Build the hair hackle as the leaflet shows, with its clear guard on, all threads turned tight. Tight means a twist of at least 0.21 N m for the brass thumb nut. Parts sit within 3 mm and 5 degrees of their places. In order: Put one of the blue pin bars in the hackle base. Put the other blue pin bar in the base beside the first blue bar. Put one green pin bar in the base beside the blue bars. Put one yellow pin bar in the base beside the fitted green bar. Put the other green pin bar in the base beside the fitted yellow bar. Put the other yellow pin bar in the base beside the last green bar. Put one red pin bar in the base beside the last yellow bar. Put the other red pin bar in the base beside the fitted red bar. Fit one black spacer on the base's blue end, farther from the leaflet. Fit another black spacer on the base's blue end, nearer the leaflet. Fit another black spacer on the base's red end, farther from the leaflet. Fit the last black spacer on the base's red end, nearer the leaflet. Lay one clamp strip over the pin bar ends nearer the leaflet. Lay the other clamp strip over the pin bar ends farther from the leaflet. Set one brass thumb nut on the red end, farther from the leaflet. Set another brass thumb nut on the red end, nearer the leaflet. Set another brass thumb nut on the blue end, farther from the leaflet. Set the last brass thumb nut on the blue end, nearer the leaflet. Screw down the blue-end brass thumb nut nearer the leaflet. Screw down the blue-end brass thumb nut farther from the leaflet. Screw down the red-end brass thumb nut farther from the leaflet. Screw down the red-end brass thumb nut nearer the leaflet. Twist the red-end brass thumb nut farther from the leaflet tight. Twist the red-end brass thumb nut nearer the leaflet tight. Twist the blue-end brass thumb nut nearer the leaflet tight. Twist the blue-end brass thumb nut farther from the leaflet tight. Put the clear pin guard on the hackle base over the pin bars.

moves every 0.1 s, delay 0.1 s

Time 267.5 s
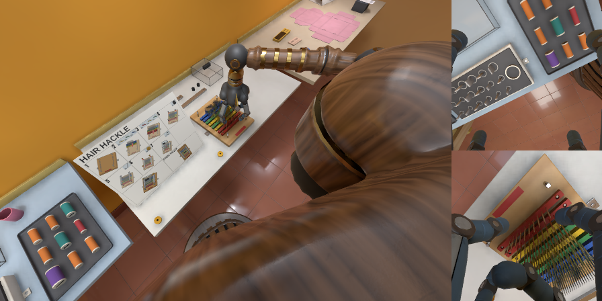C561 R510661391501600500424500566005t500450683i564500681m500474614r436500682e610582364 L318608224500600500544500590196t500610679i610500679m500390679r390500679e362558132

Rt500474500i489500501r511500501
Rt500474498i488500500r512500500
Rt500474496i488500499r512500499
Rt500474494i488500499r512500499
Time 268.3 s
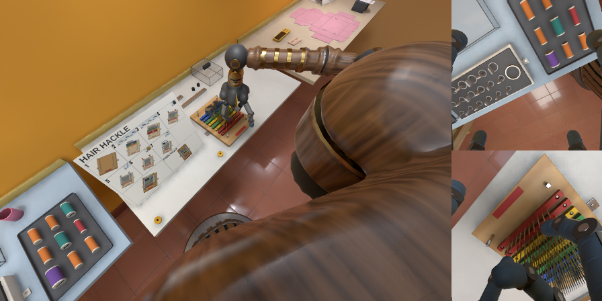C561 R510661391501600500424500566069t500385675i538500681m500474614r462500681e610582364 L318608224500600500544500590196t500610679i610500679m500390679r390500679e362558132

R504496503500498500500t500484490
R508493507499496500500t500489493
R515494514499493499500t500492494
R523498521499489498500t500494496
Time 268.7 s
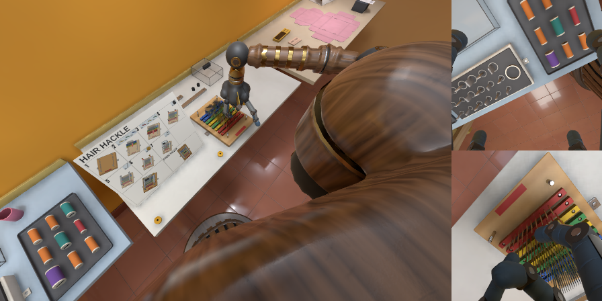C561 R511659392501600500422501563092t500362662i528500679m500474614r472500679e611581364 L318608224500600500544500590196t500610679i610500679m500390679r390500679e362558132

R528503527499486498500t500494496e506490497
R530506532498484497500t500494496e504490499
R526507535498483497500t500494496e497491504
R518507536499483497500t500495496
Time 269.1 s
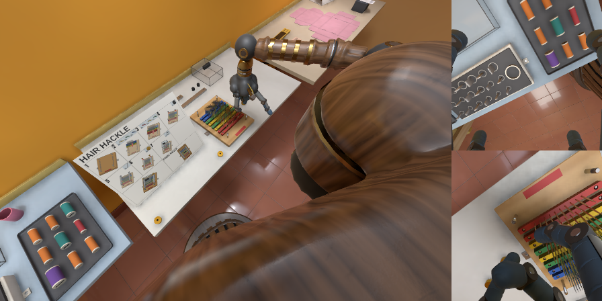C561 R523660404505600498411505546100t500355657i528500679m500474614r472500679e614577363 L318607224500600500544500590196t500610679i610500679m500390679r390500679e362558132

R510507537500483497500
R504507538500483496500t500500499
R499507540501484496500t500500499
R494508541501484496500e469498520
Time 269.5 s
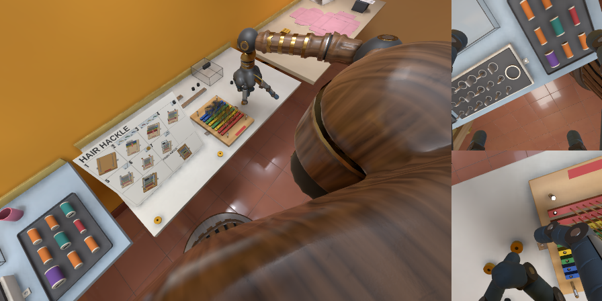C561 R528663421510599497403510520105t500350653i528500679m500474614r473500679e607575367 L318607224500600500544500590196t500610679i610500679m500390679r390500679e362558132

R490508541501483497500t500498498e464497522
R486507542501483497500
R484507542502483496500
R483507542502483496500
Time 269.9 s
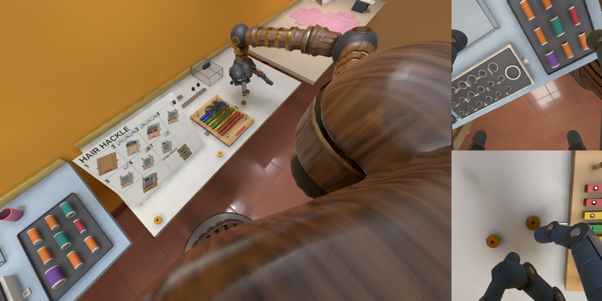C561 R525667440515599500401515495102t500352655i528500679m500474614r473500679e593574376 L318607224500600500544500590196t500610679i610500679m500390679r390500679e362558131

R482507543502483497500e455502517
R482507543503483497500e456501514
R483507542503483497500e456505511
R483508540503483497500e455508509
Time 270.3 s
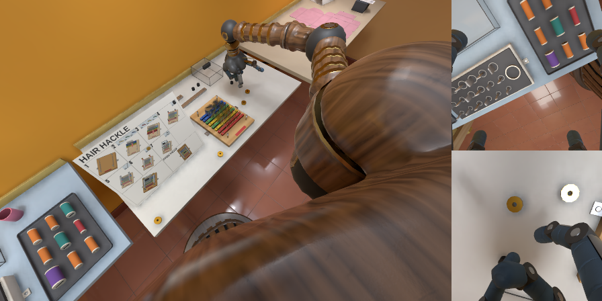C561 R518671459520598505407520469103t500352655i528500679m500474614r473500679e574575383 L319607224500600500544500590196t500610679i610500679m500390679r390500679e362558131

R485509536503485497500e457509506
R488509530503488498500e461509504
R492508519503492499500
R496507510503496499500
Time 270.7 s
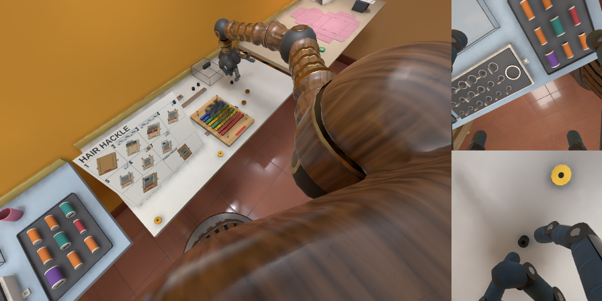C561 R512675476521597511417524449103t500352655i528500679m500474614r473500679e556579386 L319607224500600500544500590196t500610679i610500679m500390679r390500679e363558131

R498505504
hold
hold
hold
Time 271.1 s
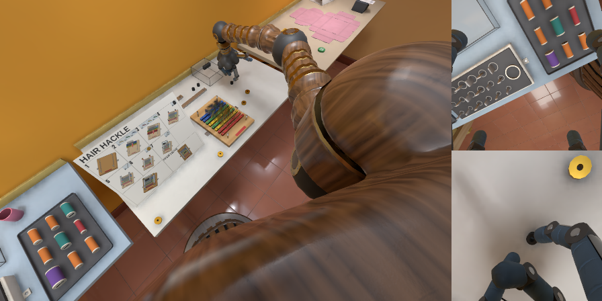C561 R510677479522597514419526447103t500352655i528500679m500474614r473500679e552581386 L319608224500600500544500590196t500610679i610500679m500390679r390500679e363558131

R501499499
hold
R501502499
R500508499
R500514499
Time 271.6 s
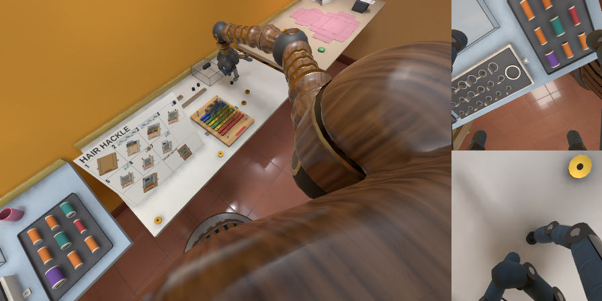C561 R510677479522596515419526447103t500352655i528500679m500474614r473500679e553581386 L319608224500600500544500590196t500610679i610500679m500390679r390500679e363558131

R500519499
R500518499
R501513499
R502507499
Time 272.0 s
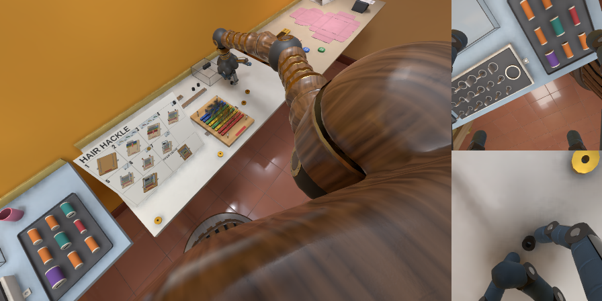C561 R510685479522597514419526447103t500352655i528500679m500474614r473500679e550586385 L319608224500600500544500590196t500610679i610500679m500390679r390500679e363558131

R502502499
R501500499
hold
Ri500500499r500500499
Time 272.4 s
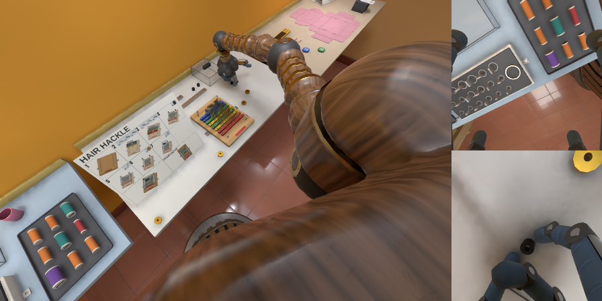C561 R510687479522596515419526447103t500352655i527500679m500474614r473500679e549587385 L319608224500600500544500590196t500610679i610500679m500390679r390500679e363558131

Ri493501500r507501500
hold
hold
Ri500500501r500500501
Ri503500502r496500502
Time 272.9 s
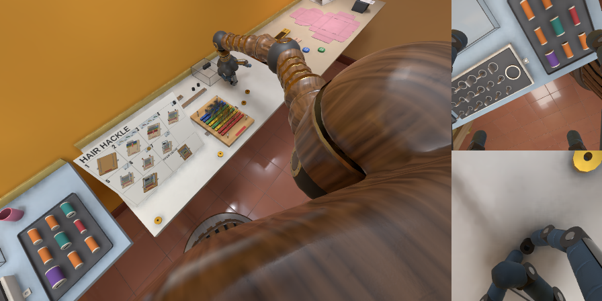C561 R510687479522596515419526447103t500352655i521500679m500474614r479500679e549587385 L319608224500600500544500590196t500610679i610500679m500390679r390500679e363558131

Ri505500503r493500503
Ri506500503r492500503
Ri507501503r492501503
hold
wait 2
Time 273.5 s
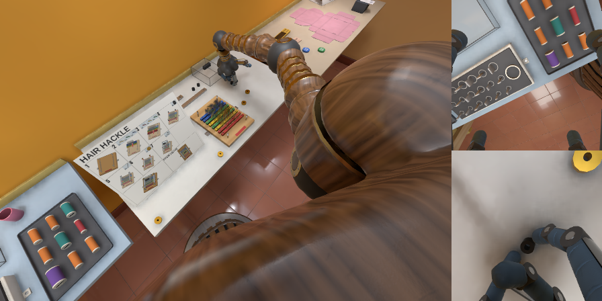C561 R510686479522596515419526447103t500352655i524500681m500474614r474500681e549587385 L319608224500600500544500590196t500610679i610500679m500390679r390500679e363558131

R502501499
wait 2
Ri491500497r510500497
R501501500i489500497
Rr509500498
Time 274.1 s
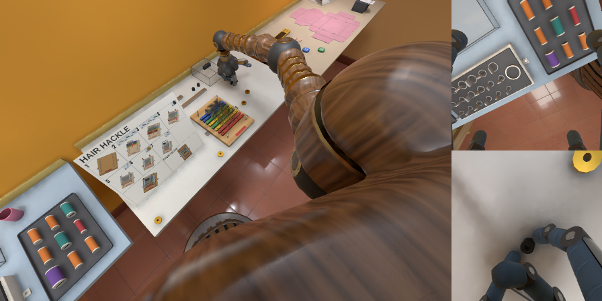C561 R510686479522596515419526447103t500352655i522500680m500474614r477500681e549587385 L319608224500600500544500590196t500610679i610500679m500390679r390500679e362558131

Rr505500499
Ri496500498r504500499
Ri495500498
Ri494500497
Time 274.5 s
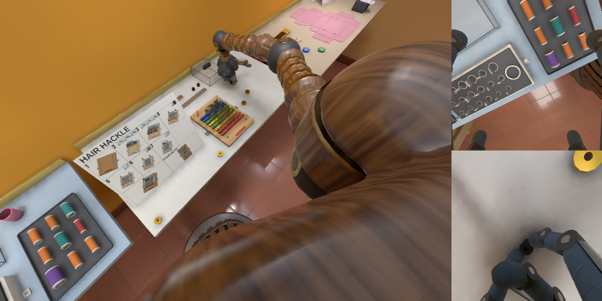C561 R510687479522596515419526447103t500352655i517500679m500474614r481500680e549587385 L319608224500600500544500590196t500610679i610500679m500390679r390500679e363558131

hold
hold
R501496499
R501492499
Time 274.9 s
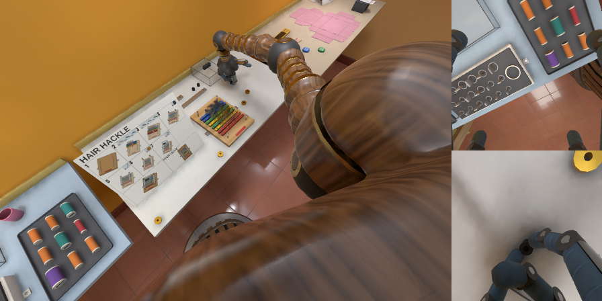C561 R510687479522596515419526447103t500352655i516500679m500474614r481500680e549587385 L319608224500600500544500590196t500610679i610500679m500390679r390500679e363558131

R501487499i495499498
R501483499r505500498
R502480499e501487503
R501479499
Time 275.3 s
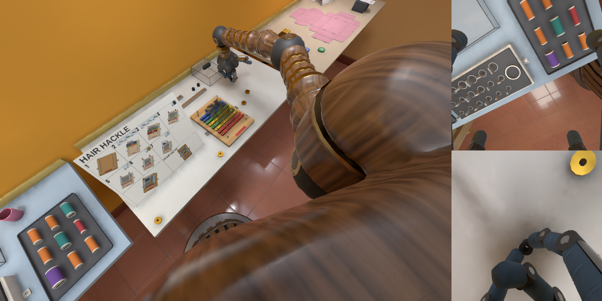C561 R510680479522596515419526447103t500352655i516500679m500474614r481500680e551584385 L319608224500600500544500590196t500610679i610500679m500390679r390500679e363558131

R501483499
R501489499
hold
hold
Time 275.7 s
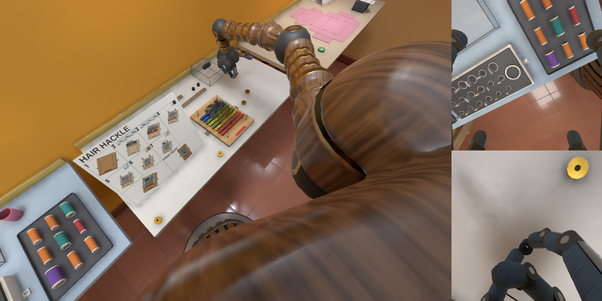C561 R510674479522596515419526447103t500352655i516500679m500474614r481500680e554579386 L319607224500600500544500590196t500610679i610500679m500390679r390500679e363558131

hold
R501499499
hold
hold
R501499499
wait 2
R500494497500501500500
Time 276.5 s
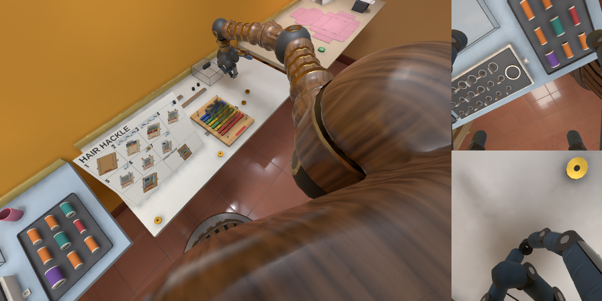C561 R510674479522596515419526447103t500352655i516500679m500474614r481500680e554579386 L319607224500600500544500590196t500610679i610500679m500390679r390500679e363558131

R498490493500503500500
R495490488500507500500
R492492483500512500500
R489494478500515501500
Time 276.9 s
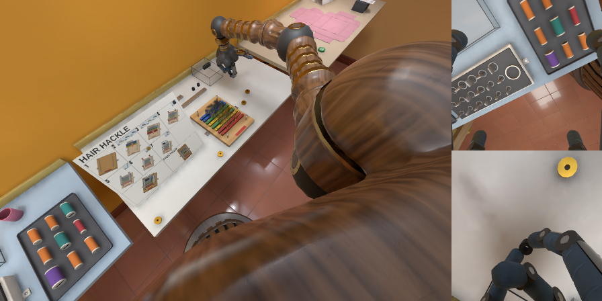C561 R509671476523596513416526452103t500352655i516500679m500474614r481500680e555577386 L319607224500600500544500590196t500610679i610500679m500390679r390500679e362558131

R487496475499516500500
R487497475499517500500e492499501
R487498475499517500500e493498500
R488498474499517500500e495500500
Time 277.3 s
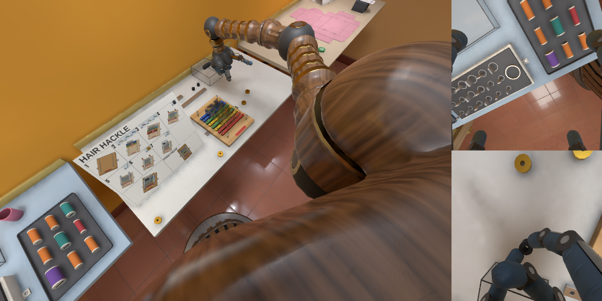C561 R503669465525596508407526474103t500352655i516500679m500474614r481500680e556576386 L319607224500600500544500590196t500610679i610500679m500390679r390500679e363558131

R487498474500518500500
R488497474500518500500
R488497474499517500500
R488498475499517500500
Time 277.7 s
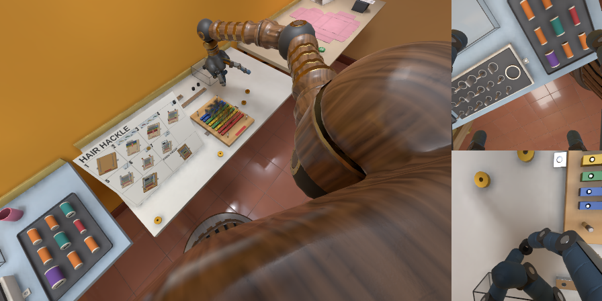C561 R497668454526596501404526501103t500352655i516500679m500474614r481500680e556576386 L319607224500600500544500590196t500610679i610500679m500390679r390500679e363558131

R488498475499517500500
R488498475499517500500e495501500
R488499476499516501500
R490499479499514500500
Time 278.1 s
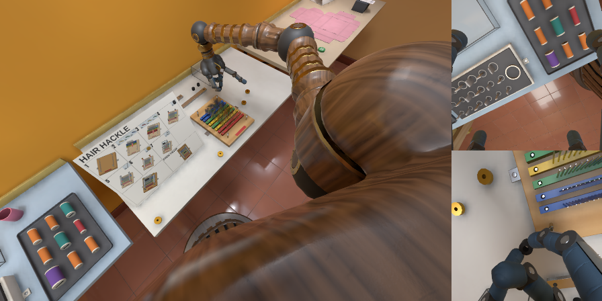C561 R491667442526596494407527526103t500352655i516500679m500474614r481500680e556577386 L319607224500600500544500590196t500610679i610500679m500390679r390500679e363558131

R493501483499512500500
R496505490500507500500
R500508496
R501506499499500501500
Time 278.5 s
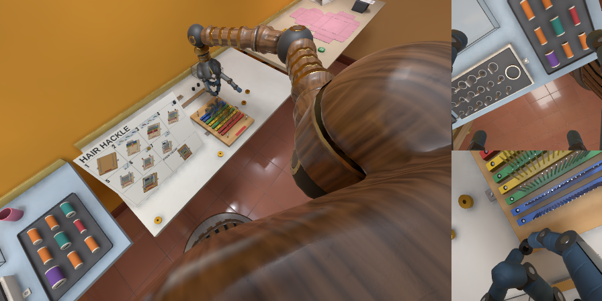C561 R487668435525596490413527542103t500352655i516500679m500474614r481500680e556579386 L319608224500600500544500590196t500610679i610500679m500390679r390500679e363558131

hold
hold
hold
R502501499501500500500
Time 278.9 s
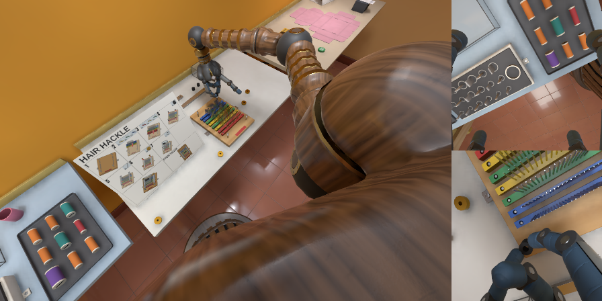C561 R487670435524596489413526542103t500352655i516500679m500474614r481500680e556580386 L319607224500600500544500590196t500610679i610500679m500390679r390500679e363558131

R502504500
R502506500
R502507500
R501509499
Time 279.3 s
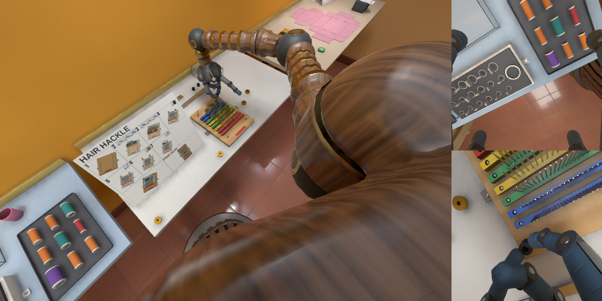C561 R487672435524596489413526542103t500352655i516500679m500474614r481500680e556581386 L319607224500600500544500590196t500610679i610500679m500390679r390500679e363558131

R501512499
R501514500e492506500
R501514500
R501511500501500500500
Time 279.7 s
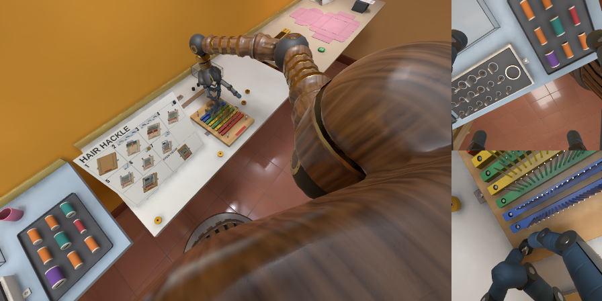C561 R487678435524596489413526542103t500352655i516500679m500474614r481500680e554584385 L319608224500600500544500590196t500610679i610500679m500390679r390500679e363558131

R502508499
hold
hold
hold
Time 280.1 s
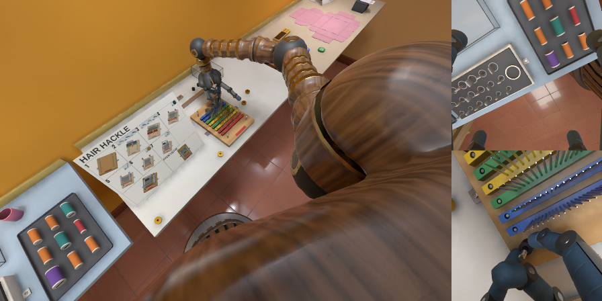C561 R487681435524596490413526542103t500352655i516500679m500474614r481500680e554586385 L319608224500600500544500590196t500610679i610500679m500390679r390500679e363558131

Ri507500500r493500500
hold
Ri507500500r493500500
Ri507500500r495500500
Ri506500500r498500499
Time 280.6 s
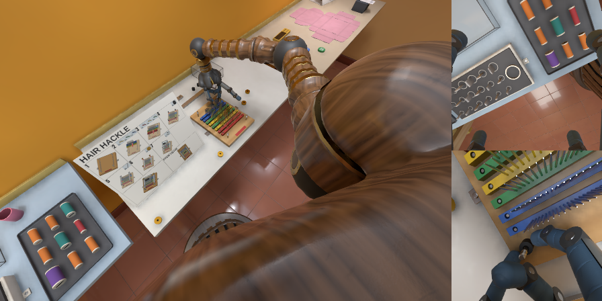C561 R487681435524596490413526542103t500352655i522500679m500474614r475500680e554585385 L319608224500600500544500590196t500610679i610500679m500390679r390500679e363558131

Ri504500500
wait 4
R501500500
hold
R501500500
